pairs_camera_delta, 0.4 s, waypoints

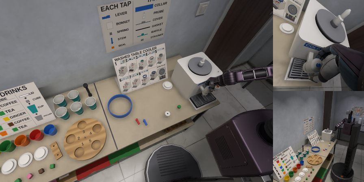R 478 -18 947, -2 68 73, 2 -73 68, 44, tips 13 11 105, 20 67 105, 5 67 105, -8 34 51, -18 34 47. Base. Camera 988, 2 -53 -85

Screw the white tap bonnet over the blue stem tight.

position x=+0 y=+1 z=-1 rotation rx=+1.4 ry=-26.7 rz=-41.3 grip=+1 thumb thumb_x=+0 thumb_y=+1 thumb_z=+0 index index_x=+0 index_y=+0 index_z=+0 middle middle_x=+0 middle_y=+0 middle_z=+0 ring ring_x=+0 ring_y=+0 ring_z=+2 little little_x=+0 little_y=+0 little_z=+2 | base forward=+0 left=+1 turn_left=+0.0
